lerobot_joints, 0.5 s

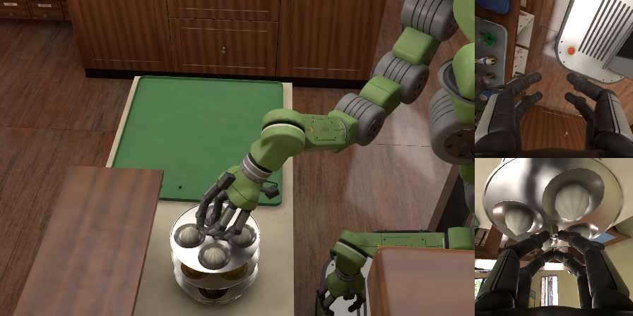R joints -53 32 37 54 133 107 76, 530 313 998, 52 32 -79, -50 86 2, 9, tips 19 -12 147, 18 13 147, -18 5 146, -18 -6 145. L joints -5 -34 2 107 26 -89 50, 213 188 560, 0 0 -100, -94 -34 0, 39, tips 18 27 147, 18 -27 147, -18 -27 147, -18 27 147. Torso joints 641. Base. Camera 397 997 1889, 8 -70 -71, -99 -12 1
{"right_j1.pos": -53.4, "right_j2.pos": 32.0, "right_j3.pos": 37.3, "right_j4.pos": 54.2, "right_j5.pos": 133.1, "right_j6.pos": 106.5, "right_j7.pos": 76.0, "right_grip.pos": 7, "right_thumb_x.pos": 18.7, "right_thumb_y.pos": -12.4, "right_thumb_z.pos": 146.5, "right_index_x.pos": 18.4, "right_index_y.pos": 12.9, "right_index_z.pos": 146.9, "right_middle_x.pos": -18.4, "right_middle_y.pos": 5.2, "right_middle_z.pos": 145.5, "right_ring_x.pos": -18.4, "right_ring_y.pos": -5.6, "right_ring_z.pos": 145.3, "left_j1.pos": -4.5, "left_j2.pos": -33.8, "left_j3.pos": 1.6, "left_j4.pos": 107.0, "left_j5.pos": 26.2, "left_j6.pos": -89.1, "left_j7.pos": 50.5, "left_grip.pos": 31, "left_thumb_x.pos": 18.4, "left_thumb_y.pos": 27.5, "left_thumb_z.pos": 146.8, "left_index_x.pos": 18.4, "left_index_y.pos": -27.3, "left_index_z.pos": 146.6, "left_middle_x.pos": -18.4, "left_middle_y.pos": -27.4, "left_middle_z.pos": 146.6, "left_ring_x.pos": -18.4, "left_ring_y.pos": 27.4, "left_ring_z.pos": 146.6, "t1.pos": 641.4, "forward.pos": 0.0, "left.pos": 0.0, "turn_left.pos": 0.0}

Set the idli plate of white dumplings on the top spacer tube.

{"right_j1.pos": -53.4, "right_j2.pos": 31.6, "right_j3.pos": 36.7, "right_j4.pos": 54.5, "right_j5.pos": 133.6, "right_j6.pos": 105.6, "right_j7.pos": 76.6, "right_grip.pos": 11, "right_thumb_x.pos": 18.8, "right_thumb_y.pos": -15.4, "right_thumb_z.pos": 146.5, "right_index_x.pos": 18.4, "right_index_y.pos": 15.2, "right_index_z.pos": 147.3, "right_middle_x.pos": -18.4, "right_middle_y.pos": 8.2, "right_middle_z.pos": 145.9, "right_ring_x.pos": -18.4, "right_ring_y.pos": -8.7, "right_ring_z.pos": 145.7, "left_j1.pos": -4.5, "left_j2.pos": -33.8, "left_j3.pos": 1.6, "left_j4.pos": 107.0, "left_j5.pos": 26.2, "left_j6.pos": -89.1, "left_j7.pos": 50.5, "left_grip.pos": 31, "left_thumb_x.pos": 18.4, "left_thumb_y.pos": 27.7, "left_thumb_z.pos": 146.8, "left_index_x.pos": 18.4, "left_index_y.pos": -27.9, "left_index_z.pos": 146.8, "left_middle_x.pos": -18.4, "left_middle_y.pos": -27.9, "left_middle_z.pos": 146.8, "left_ring_x.pos": -18.4, "left_ring_y.pos": 27.7, "left_ring_z.pos": 146.8, "t1.pos": 641.4, "forward.pos": -0.1, "left.pos": -0.1, "turn_left.pos": 0.0}
